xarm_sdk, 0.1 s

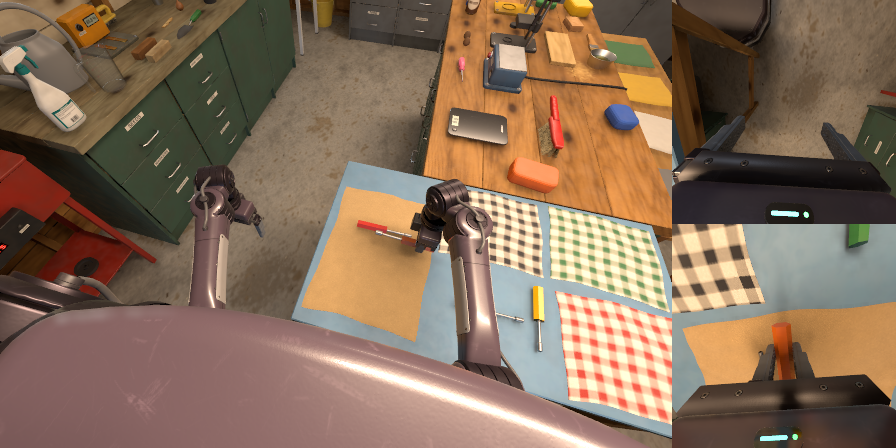R 509 -113 944, 0 -1 -100, -100 7 0, 24. L 433 387 928, 0 0 -100, 0 100 0, 110. Base. Camera 121 19 1611, 50 14 -86, 27 -96 0
right.set_servo_cartesian([509.3, -112.9, 943.6, 179.9, -0.4, -93.8])
right.set_gripper_position(184)
left.set_servo_cartesian([432.7, 386.6, 927.5, -179.9, -0.1, -180.0])
left.set_gripper_position(850)
base.move(0.0, 0.0, 0.0)

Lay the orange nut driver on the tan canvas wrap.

right.set_servo_cartesian([520.0, -72.1, 943.8, 180.2, 0.2, -92.3])
right.set_gripper_position(11)
left.set_servo_cartesian([432.6, 386.5, 927.6, -180.0, -0.1, -180.0])
base.move(-0.1, 0.0, 0.0)
